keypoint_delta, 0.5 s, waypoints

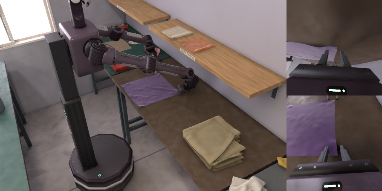R 181 1155 1602, -35 72 60, 88 3 48, 38. L 48 1153 1870, 27 72 -64, 91 3 42, 38. Base. Camera 1176, -4 59 80, 100 7 0

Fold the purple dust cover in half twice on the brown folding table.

R497509501501500501501500501 L499509497505501503496500499 B500500500
